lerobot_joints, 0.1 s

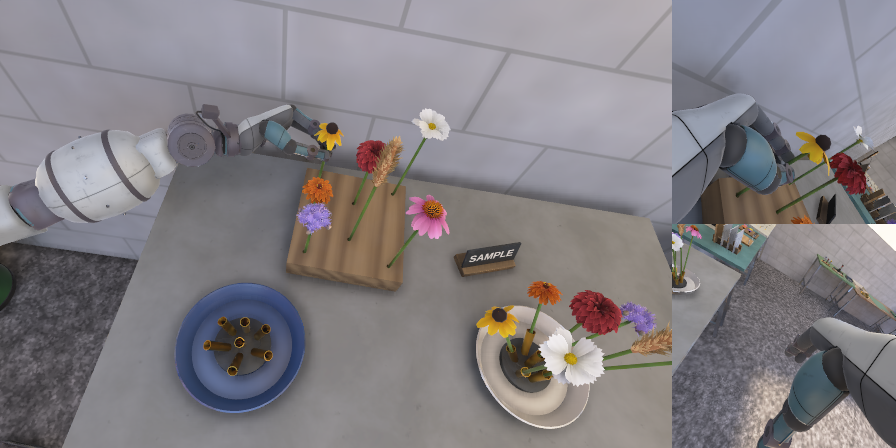R joints 99 22 -68 104 54 -102 71, 690 68 1270, 0 0 -100, 100 0 0, 119, tips 21 -14 152, 30 130 154, 6 130 155. L joints 20 29 43 77 46 -24 56, 633 887 1001, 98 -7 -16, -6 -100 1, 2, tips 21 -44 153, 30 -65 155, 6 -67 154. Torso joints 540. Base. Camera 744 377 1567, -5 53 -85, 94 31 14
{"right_j1.pos": 99.0, "right_j2.pos": 21.5, "right_j3.pos": -67.6, "right_j4.pos": 104.5, "right_j5.pos": 53.7, "right_j6.pos": -102.4, "right_j7.pos": 71.2, "right_grip.pos": 100, "right_thumb_x.pos": 21.3, "right_thumb_y.pos": -13.5, "right_thumb_z.pos": 151.9, "right_index_x.pos": 30.0, "right_index_y.pos": 129.6, "right_index_z.pos": 153.6, "right_middle_x.pos": 5.7, "right_middle_y.pos": 130.2, "right_middle_z.pos": 154.5, "left_j1.pos": 20.3, "left_j2.pos": 29.3, "left_j3.pos": 43.4, "left_j4.pos": 77.3, "left_j5.pos": 46.0, "left_j6.pos": -23.6, "left_j7.pos": 55.6, "left_grip.pos": 2, "left_thumb_x.pos": 21.5, "left_thumb_y.pos": -43.7, "left_thumb_z.pos": 153.1, "left_index_x.pos": 29.9, "left_index_y.pos": -65.3, "left_index_z.pos": 154.6, "left_middle_x.pos": 6.0, "left_middle_y.pos": -67.0, "left_middle_z.pos": 154.3, "t1.pos": 540.1, "forward.pos": 0.0, "left.pos": 0.0, "turn_left.pos": 0.0}

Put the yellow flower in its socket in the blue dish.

{"right_j1.pos": 99.0, "right_j2.pos": 21.5, "right_j3.pos": -67.6, "right_j4.pos": 104.5, "right_j5.pos": 53.7, "right_j6.pos": -102.4, "right_j7.pos": 71.2, "right_grip.pos": 100, "right_thumb_x.pos": 21.2, "right_thumb_y.pos": -13.5, "right_thumb_z.pos": 151.9, "right_index_x.pos": 30.0, "right_index_y.pos": 129.5, "right_index_z.pos": 153.6, "right_middle_x.pos": 5.7, "right_middle_y.pos": 130.2, "right_middle_z.pos": 154.5, "left_j1.pos": 21.0, "left_j2.pos": 29.6, "left_j3.pos": 44.7, "left_j4.pos": 80.6, "left_j5.pos": 43.3, "left_j6.pos": -28.5, "left_j7.pos": 57.7, "left_grip.pos": 0, "left_thumb_x.pos": 22.4, "left_thumb_y.pos": -49.8, "left_thumb_z.pos": 151.5, "left_index_x.pos": 29.7, "left_index_y.pos": -60.6, "left_index_z.pos": 153.0, "left_middle_x.pos": 6.0, "left_middle_y.pos": -65.7, "left_middle_z.pos": 153.9, "t1.pos": 540.1, "forward.pos": -0.1, "left.pos": 0.2, "turn_left.pos": 0.0}
